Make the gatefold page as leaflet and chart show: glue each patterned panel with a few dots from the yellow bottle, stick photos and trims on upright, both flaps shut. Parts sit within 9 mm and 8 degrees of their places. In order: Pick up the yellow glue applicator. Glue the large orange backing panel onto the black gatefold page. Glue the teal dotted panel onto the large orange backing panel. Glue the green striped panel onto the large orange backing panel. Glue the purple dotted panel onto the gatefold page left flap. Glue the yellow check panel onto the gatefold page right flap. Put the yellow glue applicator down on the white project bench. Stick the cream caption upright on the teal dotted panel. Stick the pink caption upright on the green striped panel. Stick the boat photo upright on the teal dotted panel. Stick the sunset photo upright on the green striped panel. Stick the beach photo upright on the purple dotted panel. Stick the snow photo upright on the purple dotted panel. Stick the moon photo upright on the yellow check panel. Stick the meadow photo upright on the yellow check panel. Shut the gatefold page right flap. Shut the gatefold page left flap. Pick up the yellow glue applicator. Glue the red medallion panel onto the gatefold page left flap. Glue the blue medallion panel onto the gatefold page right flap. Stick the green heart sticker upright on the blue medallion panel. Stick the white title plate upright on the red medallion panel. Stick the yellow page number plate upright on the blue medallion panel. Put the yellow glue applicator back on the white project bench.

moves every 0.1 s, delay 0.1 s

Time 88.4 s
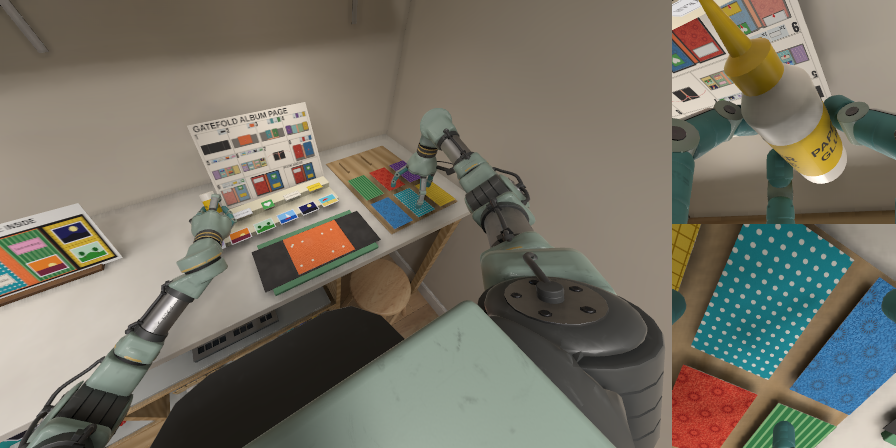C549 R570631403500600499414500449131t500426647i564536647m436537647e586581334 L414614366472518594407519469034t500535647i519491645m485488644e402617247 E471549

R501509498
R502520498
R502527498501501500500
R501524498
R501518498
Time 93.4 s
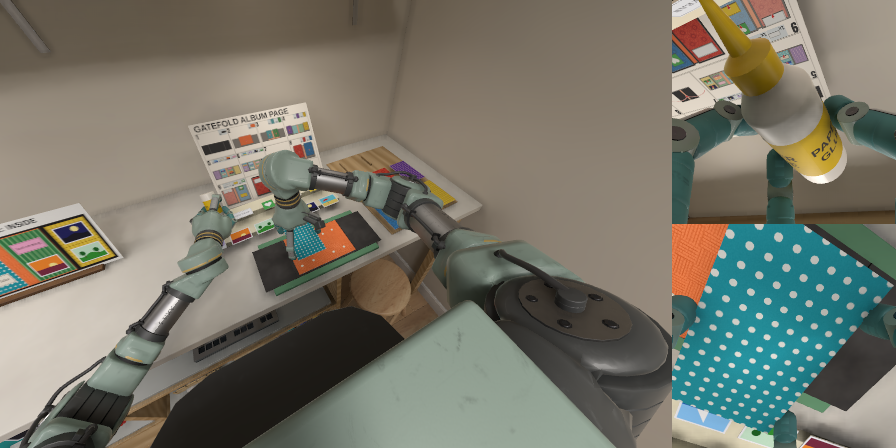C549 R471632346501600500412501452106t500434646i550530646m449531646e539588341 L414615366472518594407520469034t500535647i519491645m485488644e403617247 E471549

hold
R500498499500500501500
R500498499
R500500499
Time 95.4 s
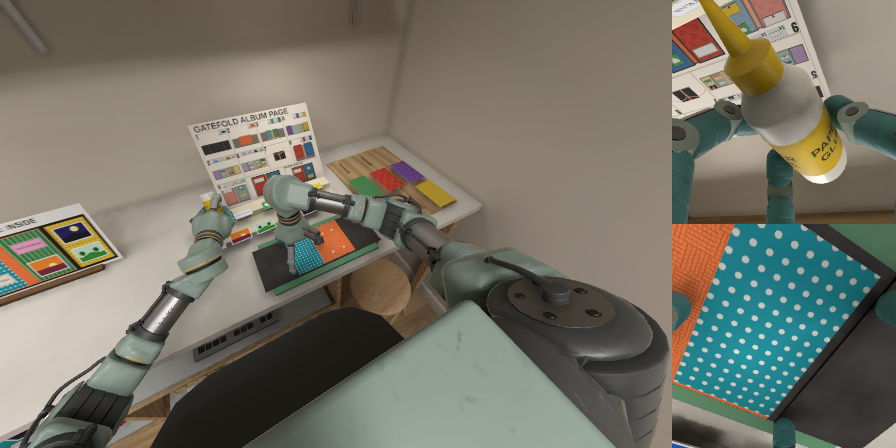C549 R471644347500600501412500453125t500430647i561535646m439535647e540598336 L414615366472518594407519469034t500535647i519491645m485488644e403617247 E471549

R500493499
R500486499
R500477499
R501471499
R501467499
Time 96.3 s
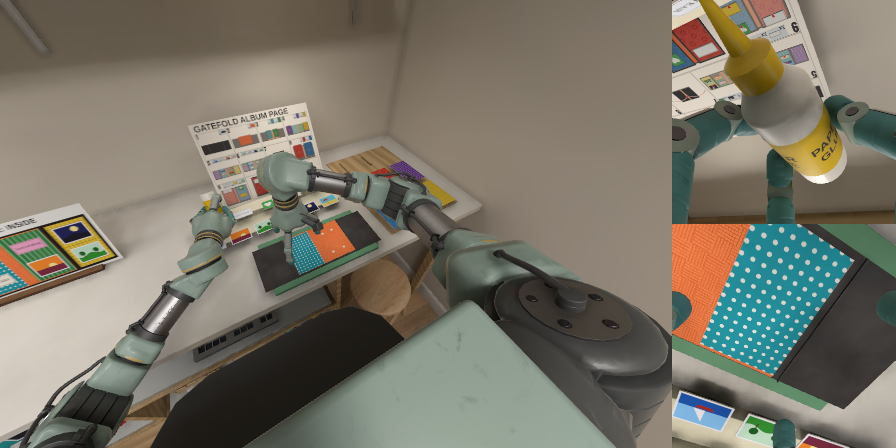C549 R471629347500600501412500453125t500430647i561535646m439535646e540585342 L414615366472518594407519469034t500535647i519491645m485488644e403617247 E471549

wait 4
R501499499
hold
hold
B500497505
B501489517
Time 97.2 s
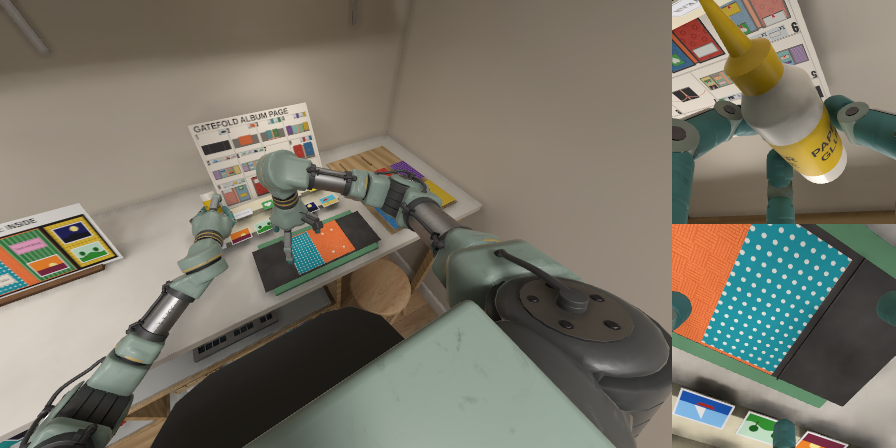C549 R472629347500600501412500453125t500430647i561535646m439535646e540585342 L414615366472518594407520469034t500535647i519491645m485488644e403617247 E471549

B503478535
R503499501 B504469552
B505463562
B506460564
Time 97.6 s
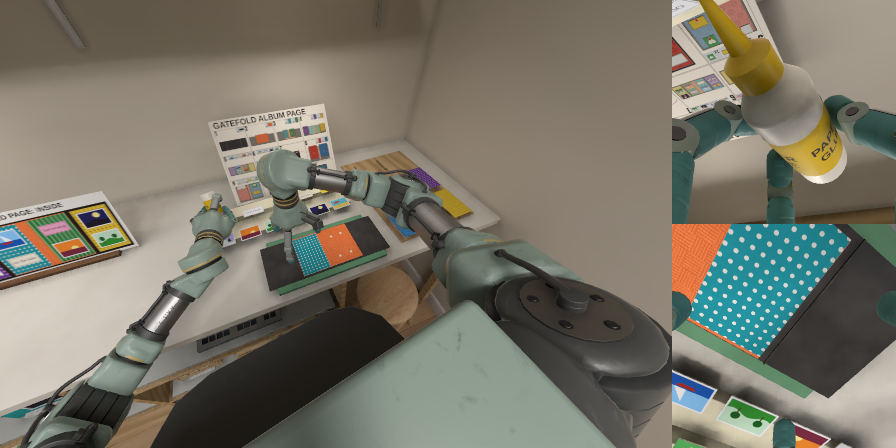C549 R472629347500600501412500453125t500430647i561535646m439535646e541585341 L415615366472518594407519469034t500535647i519491645m485488644e402617249 E471549

B506463560
B504470549
B503480533
B501491515
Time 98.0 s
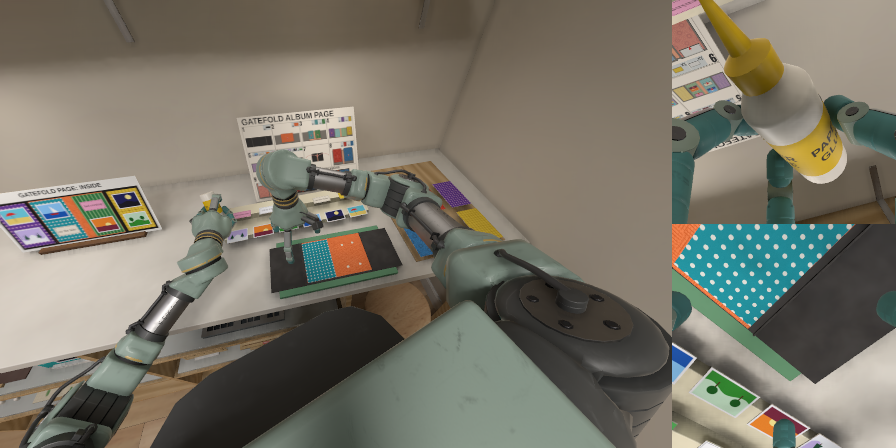C549 R471629346500600501412500453125t500430647i561535646m439535646e538585341 L414615366472518594407519469034t500535647i519491645m485488644e401617246 E471549

hold
hold
hold
hold
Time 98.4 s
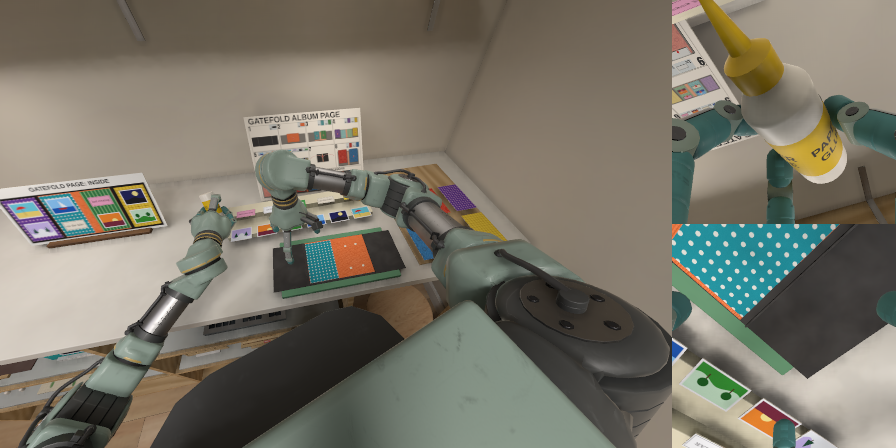C549 R472629347500600501412501453125t500430647i561535646m439535646e541585343 L414615366472518594407520469034t500535647i519491645m485488644e403617247 E471549

hold
hold
hold
hold
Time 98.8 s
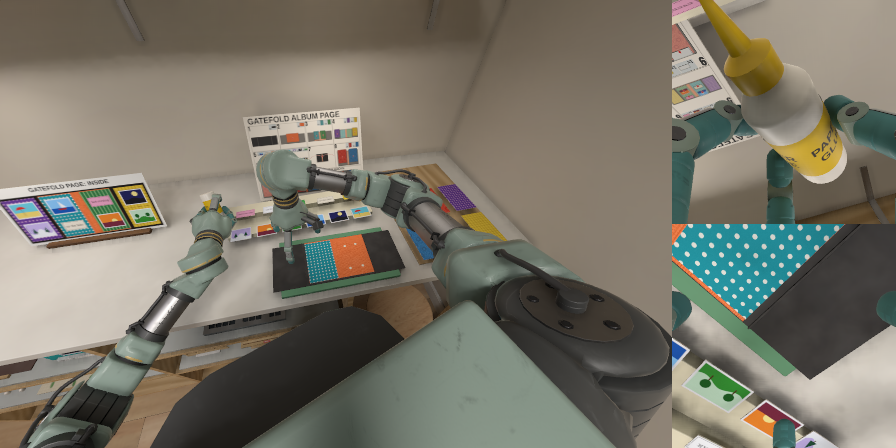C549 R471629347500600501412500453125t500430647i561535646m439535646e540585342 L414615366472518594407519469034t500535647i519491645m485488644e402617247 E471549

hold
R509489504t500497500i503502500m497501500
R521480511500501500500
R539478523500503500500
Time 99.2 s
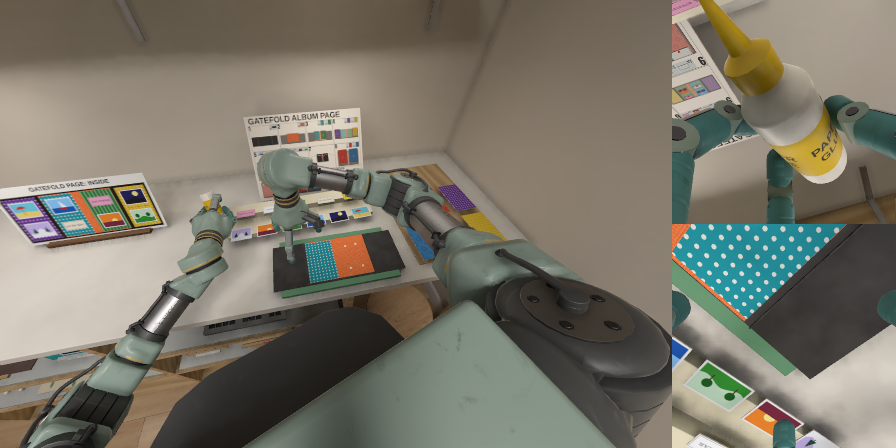C549 R476625350500600501411500454130t500427647i564537646m437536646e543583344 L414615366472518594407520469034t500535647i519491645m485488644e403617247 E471549

R554484530500505500500e545489503
R563490535500506500500e554497497
R566495537500506500500e552501493
R566497538500506500500
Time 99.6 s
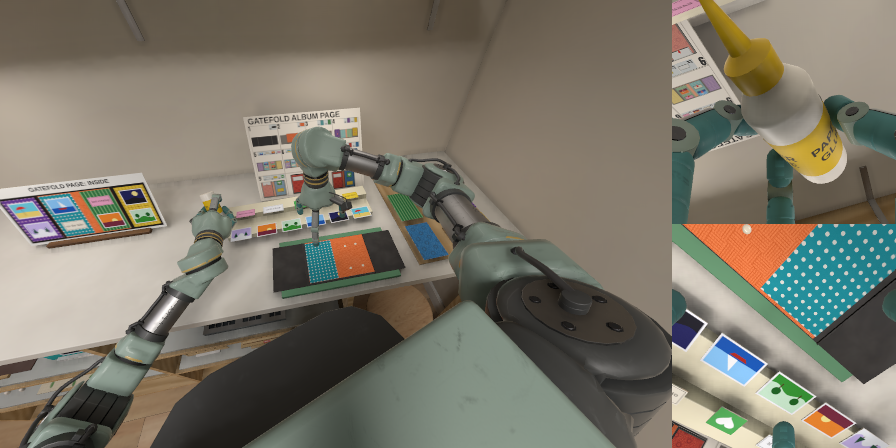C549 R495622361500600501409500459131t500427647i564537646m436536646e561580343 L414614366472518594407519469034t500535647i519491645m485488644e402617247 E471549

R566499538500506500500
R566499537500506500500
R565500537500506499500e534500488
R565501537500505499500e527502489
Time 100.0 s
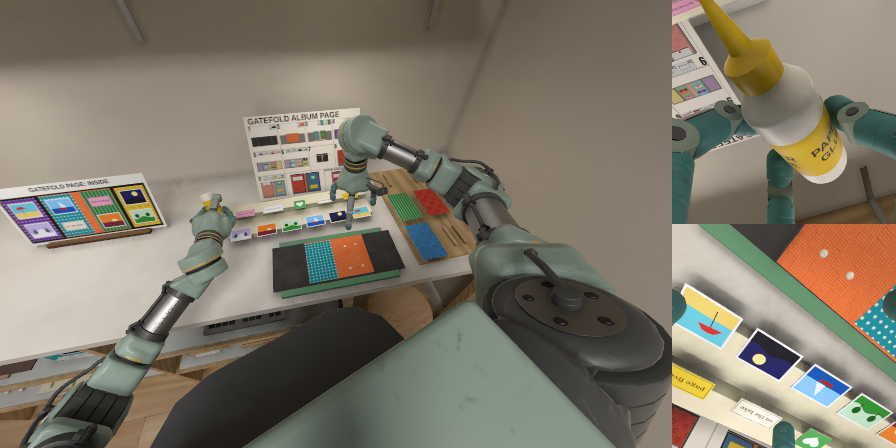C549 R519622375499600500406500466131t500427647i564537646m436536646e578579339 L414615366472518594407519469034t500535647i519491645m485488644e402617247 E471549

R565502537500505499500
R565504537500506500500
R565505536500506500500
R561508534501505500500
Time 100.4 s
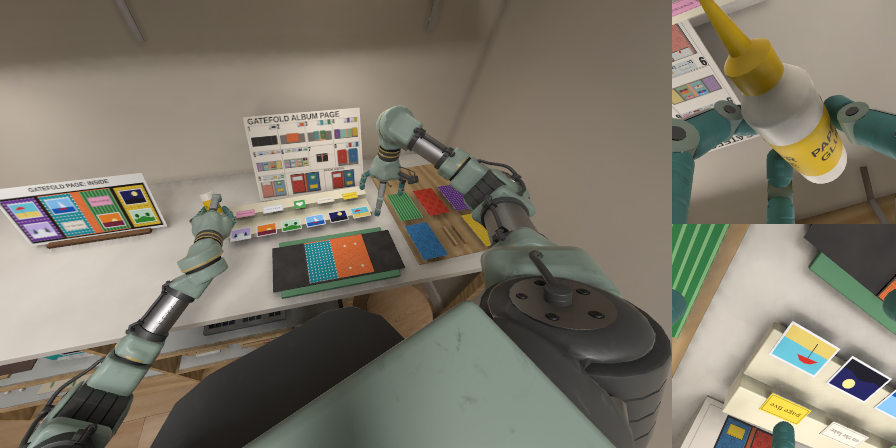C549 R546624391499600499403499474131t500427647i564537646m436536646e586578335 L414614366472518594407519469034t500535647i519491645m485488644e402617247 E471549

R555511530501504499500
R540516522501503499500
R526518514
R511514506
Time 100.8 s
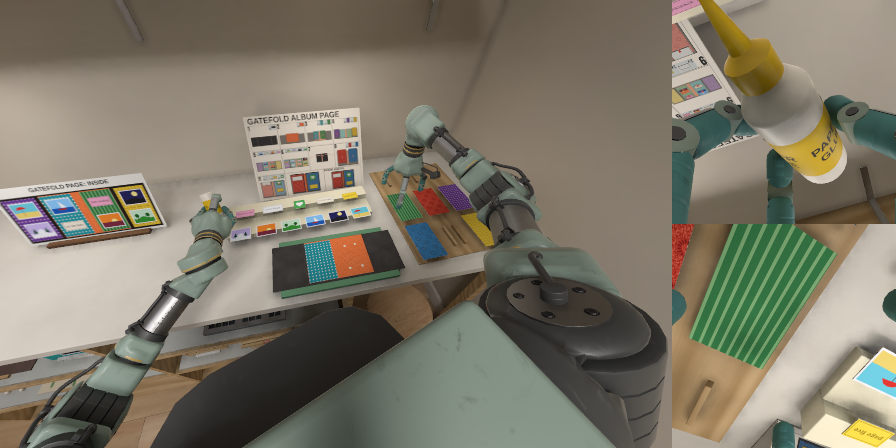C549 R560630399500600499403500477131t500427647i564537646m436536646e587580334 L414614366472518594407519469034t500535647i519491645m485488644e402617247 E471549

hold
hold
hold
hold
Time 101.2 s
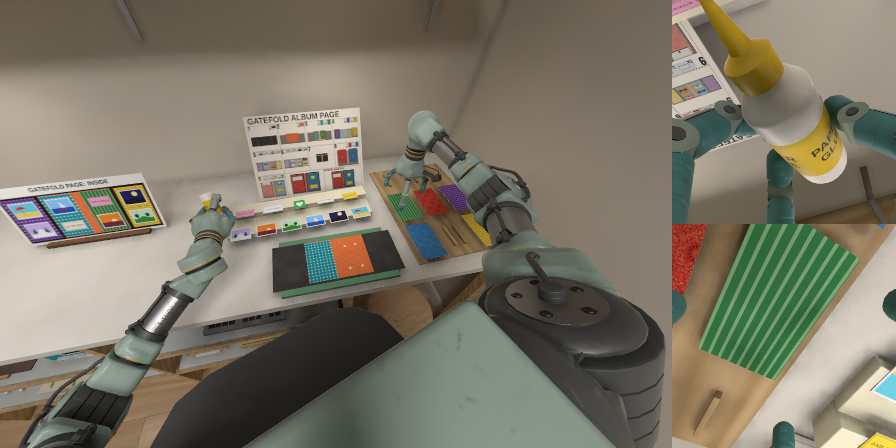C549 R561632400500600500403500477131t500427647i564537646m436536646e587580334 L414614366472518594407519469034t500535647i519491645m485488644e402617247 E471549

hold
hold
hold
R499497498
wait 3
R499509497
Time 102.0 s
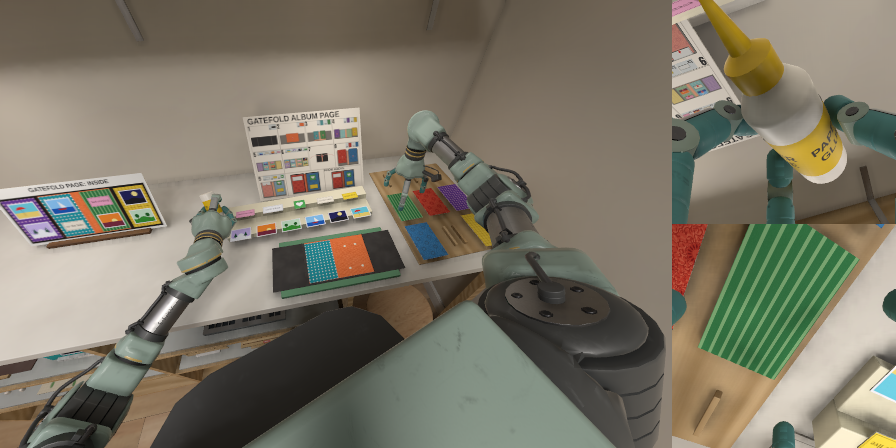C549 R561631400500600500403500477131t500427647i564537646m436536646e587580334 L414614366472518594407519469034t500535647i519491645m485488644e402617247 E471549

R499521496
R499527495500499500500e492518497
R500524496
R499519497
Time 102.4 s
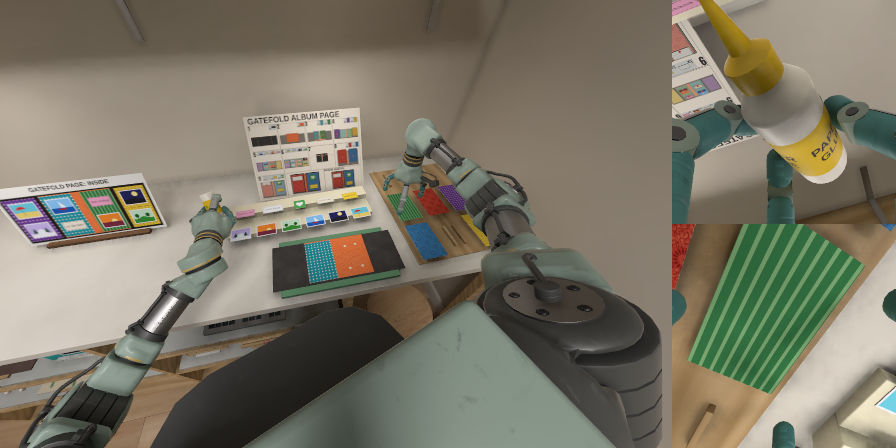C549 R560639399500600500403500476131t500427647i564537646m436536646e586585333 L414614366472518594407519469034t500535647i519491645m485488644e402617247 E471549

R500514497
R499511498
R500510498
R499506498
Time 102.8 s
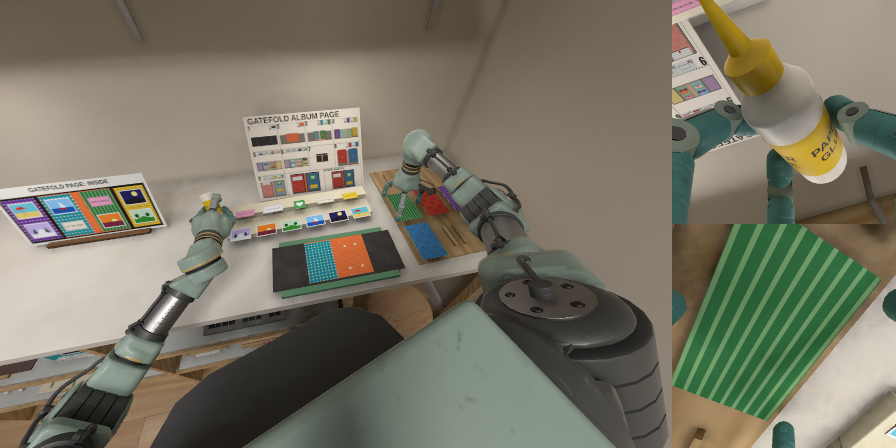C549 R560646399500600500403500476131t500427647i564537646m436536646e585588332 L414614366472518594407519469034t500535647i519491645m485488644e402617247 E471549

hold
hold
R500498498t500506500i495498500m504498500
Rt500513500i489494500m511494500
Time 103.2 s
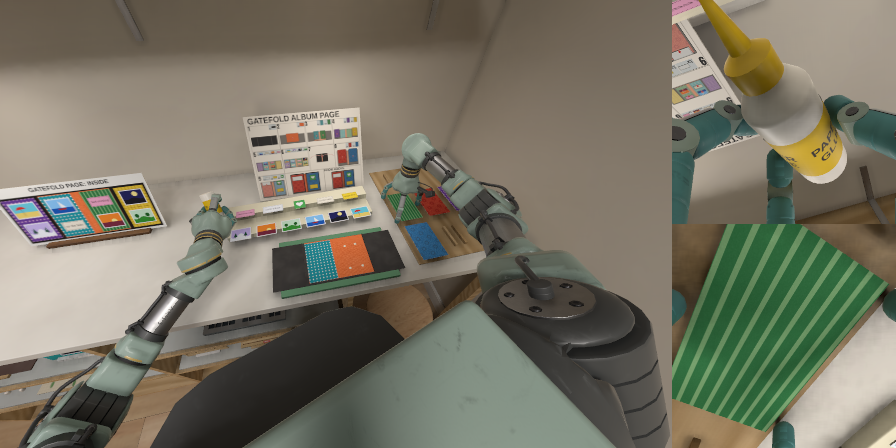C549 R560646398500600500403500476129t500428647i563536646m437536646e585588332 L414614366472518594407519469034t500535647i519491645m485488644e402617247 E471549

Ri489494500m511494500
Rt500500501i497498501m503499501
Rt500497500m499500501
Rt500499500i499499501m500499501
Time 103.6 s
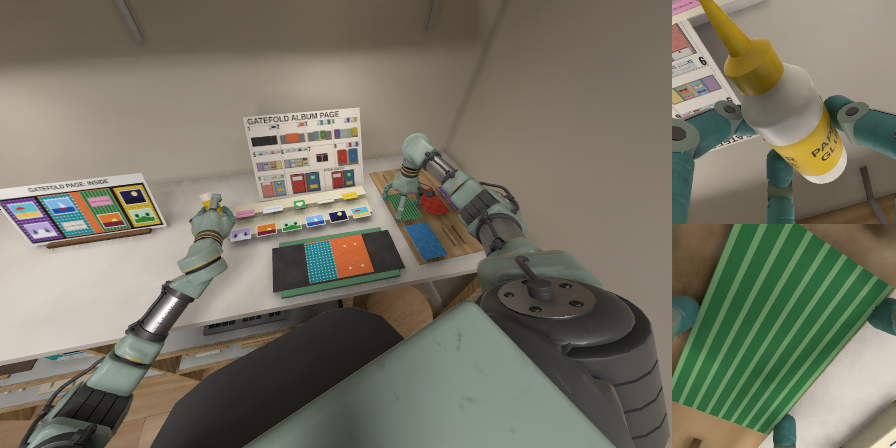C549 R560647398500600500403500476115t500433647i556533647m444533647e585588332 L414614366472518594407519469034t500535647i519491645m485488644e402617247 E471549

R499497499t500502499
R499492499t500503500m502499500
R499485498t500503500i498498500m502499500
R500474498
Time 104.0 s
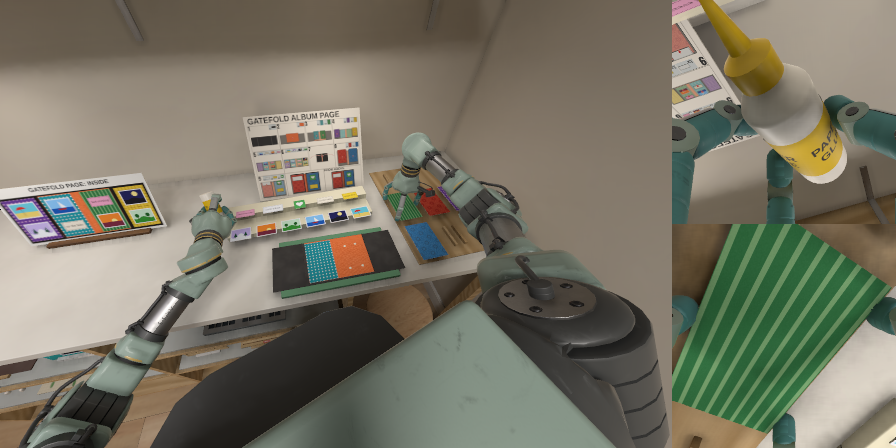C549 R560645399500600500403500476112t500435647i555532647m445532647e585587332 L414614366472518594407519469034t500535647i519491645m485488644e402617247 E471549

R500466498m502498500
R500462498
R500465498
R500476498
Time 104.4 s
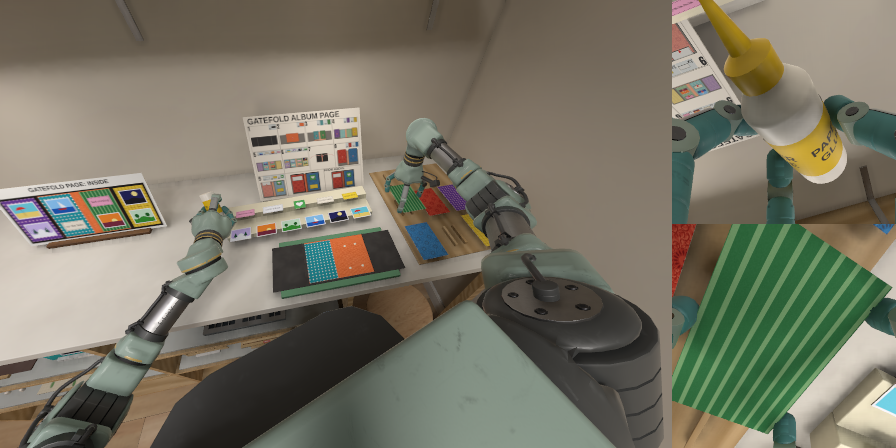C549 R560633398500600500403500476111t500435647i554532647m446532647e587582333 L414614366472518594407519469034t500535647i519491645m485488644e402617247 E471549

hold
hold
hold
R493488492
R485478484
